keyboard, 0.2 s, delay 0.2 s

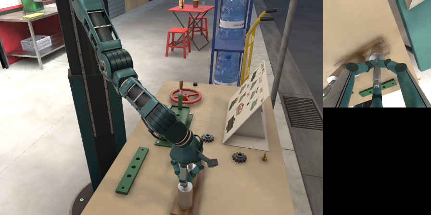R 59 586 581, 0 100 0, -97 0 -26, 7, tips 0 -12 152, 10 6 152, -11 6 152. Base. Camera 719, -1 49 87, 100 2 0

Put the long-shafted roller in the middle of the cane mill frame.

> a12 r38 w22 k1 q3 z18 thumb 0 5 -5 index -6 -3 -7 middle 6 -4 -7
